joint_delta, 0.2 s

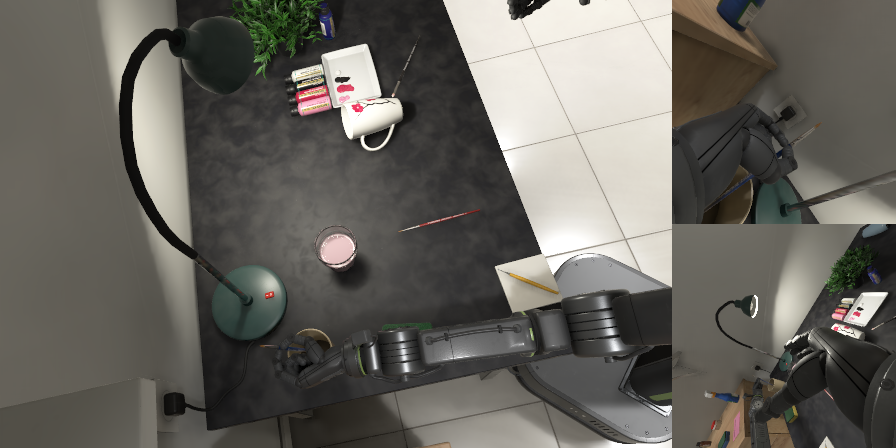R joints 23 32 -12 123 -101 59 -97, 477 -69 1176, -12 99 -1, 93 11 -35, 81, tips 13 -10 103, 18 89 104, 3 90 105, -11 90 102, -24 88 86. L joints 20 4 42 74 2 -11 84, 591 541 936, 100 3 -6, 4 -98 18, 0, tips 16 -31 91, 16 -44 91, 6 -38 52, -9 -36 47, -18 -35 43. Torso joints 794. Camera 341 535 1735, 33 -26 -91, -82 -56 -14

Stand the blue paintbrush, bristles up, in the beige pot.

L508518495415507561498501t501494497i501507496m500500501r500500500l501501501
